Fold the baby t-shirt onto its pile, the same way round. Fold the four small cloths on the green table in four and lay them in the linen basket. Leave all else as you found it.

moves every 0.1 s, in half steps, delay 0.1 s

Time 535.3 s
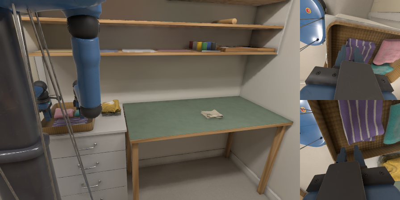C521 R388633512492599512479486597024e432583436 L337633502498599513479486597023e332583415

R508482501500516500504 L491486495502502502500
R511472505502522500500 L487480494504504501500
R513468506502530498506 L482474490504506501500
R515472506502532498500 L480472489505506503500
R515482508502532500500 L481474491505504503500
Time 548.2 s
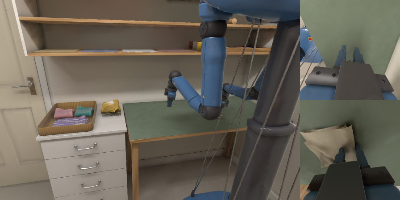C521 R647653569485599497598515510028e669579493 L537612522494594534509467594023e574582434

R494498499500500500496
R494498499
R496498501500500500495
R496498501
R494498499500500500495
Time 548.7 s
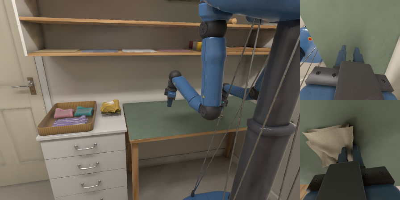C521 R645652569485599497598516510019e669579494 L537612522494594534509467594023e574582434

hold
R496500499500500500496
R496500499
R496498499500500500497
hold
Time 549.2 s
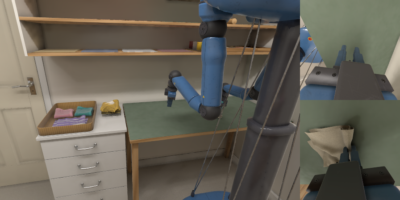C521 R644652569485599497598516510006e668579493 L537612522494594534509467594023e574582434

R500502498
hold
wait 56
R498494498
R496488499502500502500
R494480497
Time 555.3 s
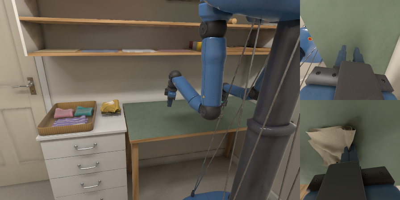C521 R644651569485599498598516510004e668579493 L537612522494594534509467594023e574582434

R494472497503500504495
R494468497505500503500
R494468497505500503500
R492470497505500503500
R492470497505500503500
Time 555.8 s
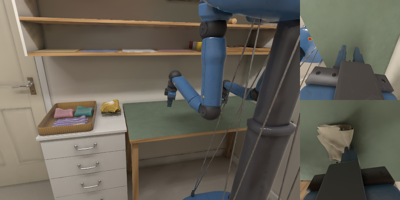C521 R642644568482598501598518510003e669580489 L537612522494594534509467594023e574582434

R492474497505500505500
R494478497
R495482497502500502500
R496488499502500502500
R498494500
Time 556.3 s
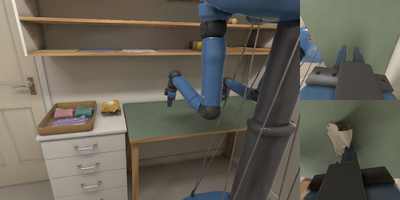C521 R640637567479598505597520511003e669581486 L537612522494594534509467594023e574582434

hold
hold
hold
R498492498
R494484497502500502500
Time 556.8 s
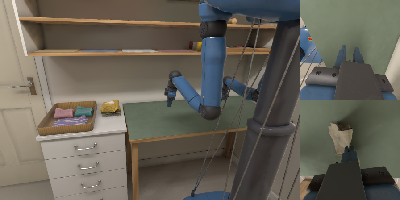C521 R639636567478598505597521511003e669581486 L537612522494594534509467594023e574582434

R487476496504502501500
R485470492504502501500
R485468492504500501500
R485468494506500501500
R485470496506500501500
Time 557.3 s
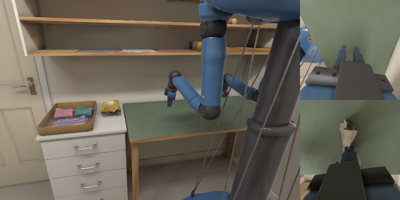C521 R635628566478597510597521511003e669582483 L537612522494594534509467594023e574582434

R487474496504500501500
R492480497504500501500
R496486499
R498492498
hold
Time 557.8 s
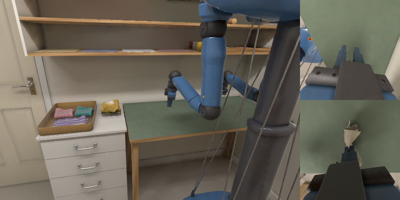C521 R633623565477596513597522512003e669582482 L537612522494594534509467594023e574582434

hold
hold
hold
hold
hold
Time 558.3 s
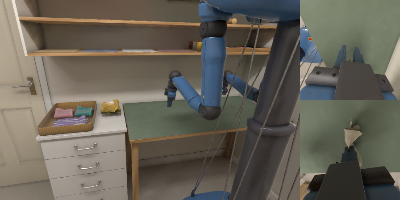C521 R633623565477596513597522512003e669582482 L537612522494594534509467594023e574582434

hold
hold
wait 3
R496486499502506500500
R494472497504512501500
R491462495506516501500
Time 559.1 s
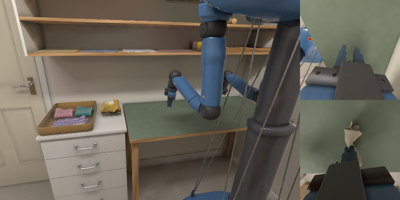C521 R633621565477596515597522509003e669582481 L537612522494594534509467594023e574582434

R487456496506522501500
R489464495504524501500
R491476495501524504500
R494482497501524504500
R495484497501524504500
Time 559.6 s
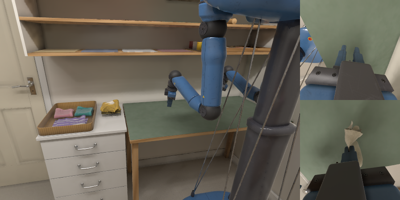C521 R630612564479595523597524489003e669582479 L537612522494594534509467594023e574582434

R495486497501524506500
R495488497501524506500
R495488497501524504500
R495490497501524504500
R496492499501524504500
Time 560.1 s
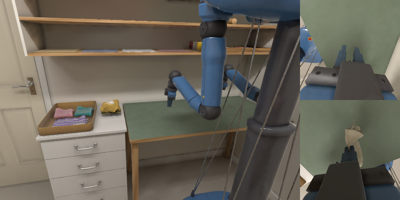C521 R629608563481594528590528467003e669582477 L537612522494594534509467594023e574582434

R496492499499524504500
R495492497499524506500
R495492497501524506500
R495492497501524504500
R495492497501524504500
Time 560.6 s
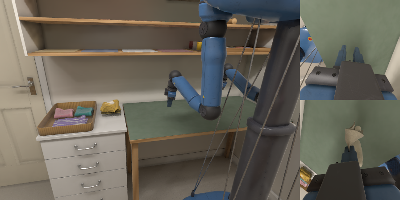C521 R628606562484593532579532447003e669583477 L537612522494594534509467594023e574582434

R495492497501524506500
R496492499501524506500
R496492499499524506500
R495492497499524508500
R495492497501524508500
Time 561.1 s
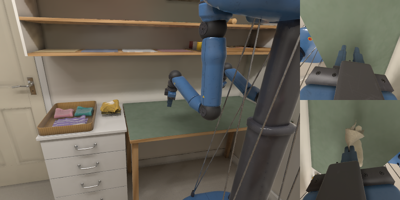C521 R626604562487593536564535432003e668583476 L537612522494594534509467594023e574582434

R495492497501524506500
R495492497501522506500
R495492497501522508500
R495494497499524508500
R496494499499524508500
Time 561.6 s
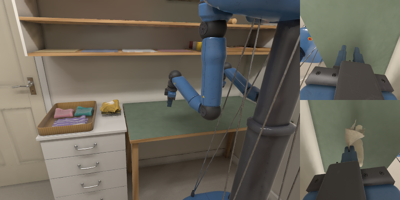C521 R625602561489591539543540419003e668583475 L537612522494594534509467594023e574582434

R496494499501524506500
R495494497501524506500
R495494497499520506500
R496496499499518506500
R498498498501514504500
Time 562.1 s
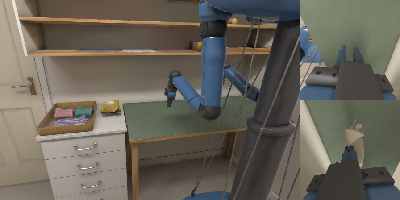C521 R624601560492591541522542412003e667583476 L537612522494594534509467594023e574582434

R500498498500508502500
R500498500500504502500
hold
R500500500
hold
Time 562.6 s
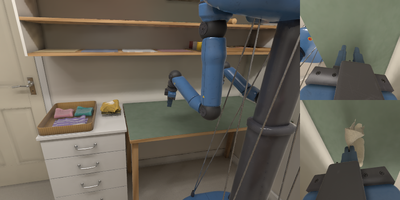C521 R623601560493591542516542411003e667583476 L537612522494594534509467594023e574582434

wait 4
B500501500
B499505500
B499510500
B498514500
B497518500
B496522500
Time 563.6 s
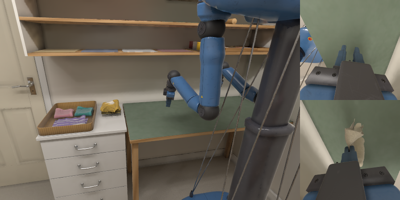C521 R619601559492591542516542411003e662583474 L533612520493594534509467594023e568582432

B496526500
B496530500
B495533500
B495537500
B494540500
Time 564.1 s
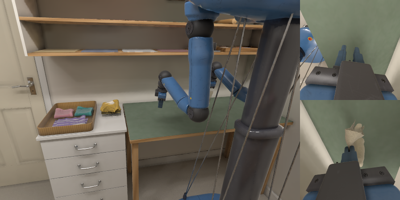C521 R604601553493591542516542411003e645583468 L517612515494594534509467594023e552582427

B494543500
B493545500
B493547500
B492549500
B492551500
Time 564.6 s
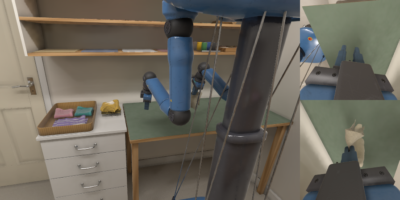C521 R579601545493591542516542411003e621583460 L493612507494594534509467594023e527582418

B492553500
B492554500
B492555500
B492554500
B492554500
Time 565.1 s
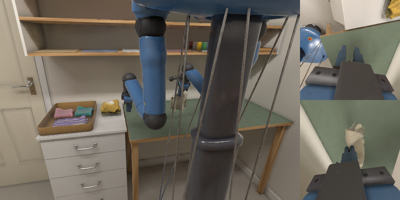C521 R550601535493591542516542411003e592583450 L464612497494594534509467594023e498582409

B492554500
B492554500
B492552500
B492550500
B493549500
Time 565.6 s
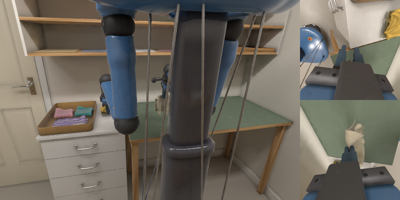C521 R522601526493591542516542411003e563583440 L435612488494594534509467594023e470582399

B493547500
B494544500
B494541500
B494538500
B494535500
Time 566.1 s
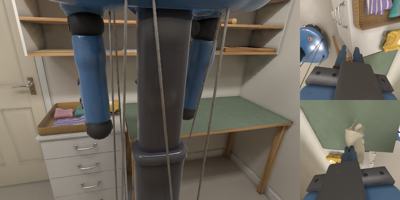C521 R500601518493591542516542411003e544583434 L413612480494594534509467594023e451582393

B495532500
B496529500
B497525500
B497521500
B497516500
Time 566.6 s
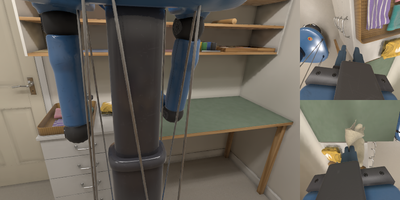C521 R482600512493591542516542411003e525583428 L396612474494594534509467594023e432582386

B498512500
B499507500
B500503500
B501504500
B502510499
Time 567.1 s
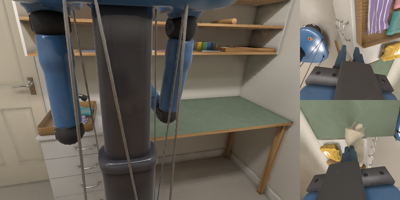C521 R478600511493591542516542411003e521583427 L391612473494594534509467594023e428582385

B503518499
B505526500
B507534501
B508541500
B509547499
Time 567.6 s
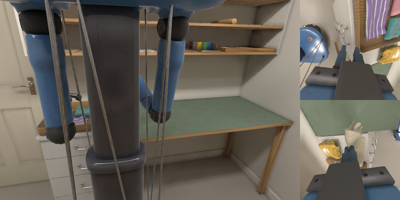C521 R465601511492591542516543411003e506583427 L378612473493594534509467594023e412582386

B510552499
B511555500
B511558500
B512561500
B512562500
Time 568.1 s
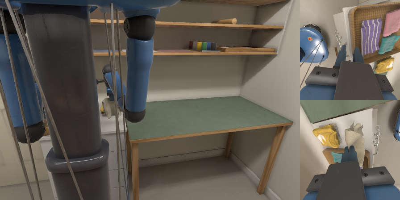C521 R434601512493591542516542411003e474583427 L347612474494594534509467594023e380582386

B512563500
B512562500
B512560499
B512556499
B510552500
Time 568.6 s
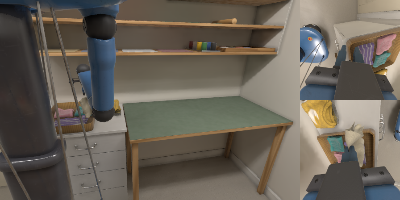C521 R401601512493591542516542411003e445583428 L315612475494594534509467594023e352582387

B509548500
B508542500
B507536500
B506529500
B505522500
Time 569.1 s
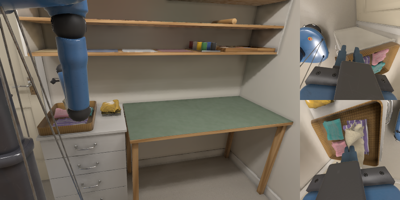C521 R375601513493591542516542411003e419583428 L288612475494594534509467594023e326582387

B503513500
B501505500
hold
hold
hold
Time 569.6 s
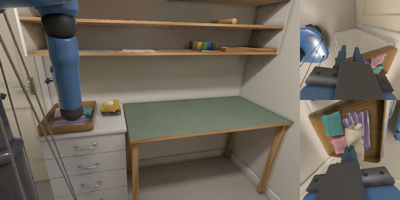C521 R369601513493591542516542411003e413583429 L282612475494594534510467594023e319582388

hold
hold
hold
hold
hold
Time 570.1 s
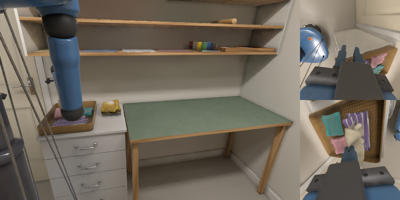C521 R369601513493591542516542411003e413583429 L282612475494594534510467594023e319582388

hold
hold
hold
hold
hold
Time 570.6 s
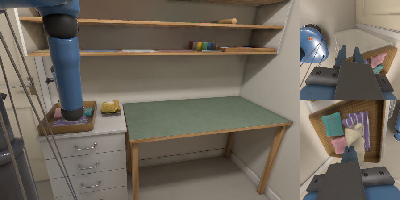C521 R369601513493591542515542411003e413583429 L282612475494594534510467594023e319582388

hold
hold
R491500519502500500500
R480500541
R477502550504498499500
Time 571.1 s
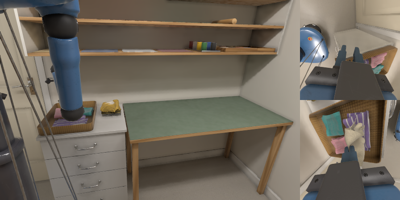C521 R368601516493590542516543411003e410582432 L282612475494594534510467594023e319582388

R478504547504498501500
R480504547504500501500
R480504545504500501500
R480504545504498499500
R482506545504498499500
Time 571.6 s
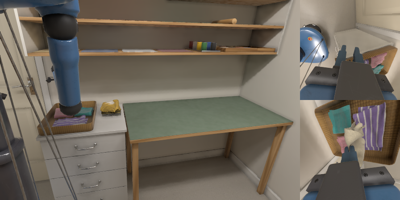C521 R362602529492589545516546413003e406580439 L282612476494594534510467594023e319582388

R482508543504498501500
R482508543504498501500
R484508543506500499500
R484508543506500499500
R482510545
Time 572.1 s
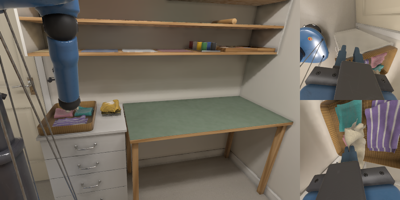C521 R358604541492587548518549415003e402577447 L282612475494594534510467594023e319582388

R482514547502500502500
R483518549504500501500
R484520547
R489520538504500501500
R492520527
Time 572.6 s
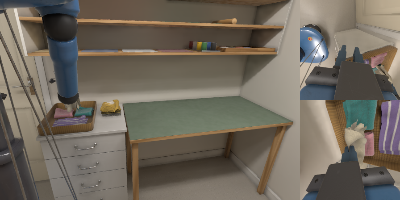C521 R353609554492586551518551416003e397572456 L282612475494594534510467594023e319582388

R496524515
R497524508
R499524504
R500520500
R503518490
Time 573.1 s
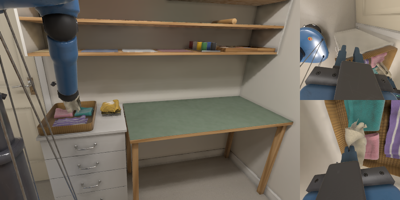C521 R352616559491585552518553417003e396571459 L282612475494594534510467594023e319582388

R505514477498500500500
R508510469
R509508462498500500500
R509508464498500500500
R508506471496500499500
